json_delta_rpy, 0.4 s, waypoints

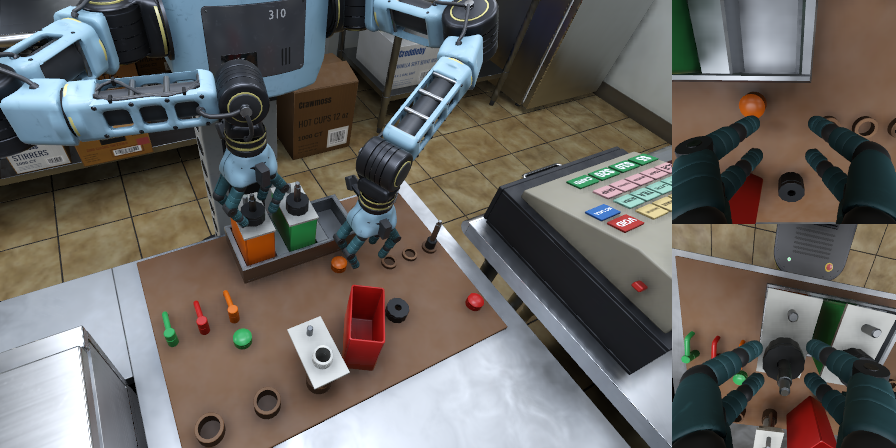R 379 -115 170, 0 1 -100, -18 98 1, 40, tips 18 -27 130, 19 29 131, -19 28 131, -19 -28 131. L 479 70 70, 0 1 -100, 1 100 1, 44, tips 19 30 131, 19 -30 131, -19 -29 131, -19 30 131. Base. Camera 862 -257 703, -55 36 -75, 46 88 9

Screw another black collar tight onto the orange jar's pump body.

{"right": {"rotation": {"roll": -0.2, "pitch": 0.1, "yaw": 56.9}, "index": {"index_x": 0.0, "index_y": 0.8, "index_z": -0.2}, "middle": {"middle_x": 0.0, "middle_y": 1.3, "middle_z": 0.7}, "ring": {"ring_x": 0.0, "ring_y": -0.3, "ring_z": -0.1}}, "left": {"position": {"x": -0.9, "y": 0.9, "z": -0.4}, "grip": 0.39, "index": {"index_x": 0.0, "index_y": -0.1, "index_z": -0.1}, "middle": {"middle_x": 0.0, "middle_y": -0.5, "middle_z": -0.6}, "ring": {"ring_x": 0.0, "ring_y": 0.1, "ring_z": -0.3}}, "base": {"forward": 0.2, "left": 0.8, "turn_left": 0.0}}
